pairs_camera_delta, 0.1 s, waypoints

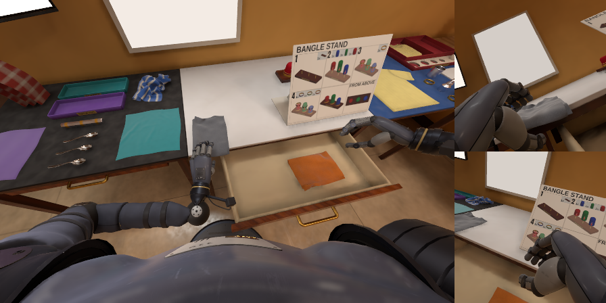R 397 -42 499, -56 32 77, -28 -94 19, 25, tips 15 27 125, 21 67 126, 4 67 126, -12 67 122, -28 69 109. L -60 10 593, 14 -42 90, 12 91 40, 62, tips 15 -8 124, 21 -86 125, 4 -85 125, -13 -86 122, -28 -88 109. Base. Head -3 58. Camera 1302, 0 -53 -85

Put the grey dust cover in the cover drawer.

R: position x=+0 y=+0 z=+0 rotation rx=-0.5 ry=+0.1 rz=+0.1 thumb thumb_x=+0 thumb_y=+0 thumb_z=+0 index index_x=+0 index_y=+0 index_z=+0 middle middle_x=+0 middle_y=+0 middle_z=+0 ring ring_x=+0 ring_y=+0 ring_z=+0 little little_x=+0 little_y=+0 little_z=+0 | L: position x=-1 y=-5 z=+2 rotation rx=-0.4 ry=+0.2 rz=+0.3 grip=+1 thumb thumb_x=+0 thumb_y=+1 thumb_z=+0 index index_x=+0 index_y=+0 index_z=+0 middle middle_x=+0 middle_y=+0 middle_z=+0 ring ring_x=+0 ring_y=+1 ring_z=+0 little little_x=+0 little_y=+0 little_z=+0 | base forward=-1 left=+0 turn_left=+0.0 | head pan=+0.4 tilt=+0.0
